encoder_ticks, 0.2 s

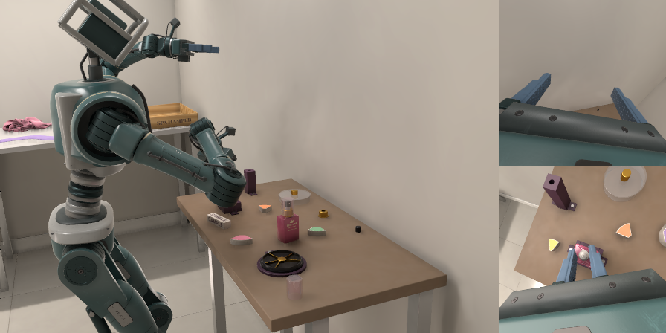R joints 59 21 -74 122 -138 89 52, 395 33 106, 41 32 -85, 61 -79 0, 23. L joints 7 103 35 141 67 -40 -112, 403 204 501, 91 -40 -7, -40 -91 11, 110. Torso joints 422. Base. Camera 54 -1486 595, 25 93 -28, 96 -27 -4
2720,2287,1208,3436,474,3059,2634,23,2132,3216,2450,3652,2811,1591,777,110,422,0,0,2048

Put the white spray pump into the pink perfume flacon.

2721,2285,1207,3434,474,3058,2633,28,2132,3216,2451,3652,2811,1591,777,110,422,0,0,2048
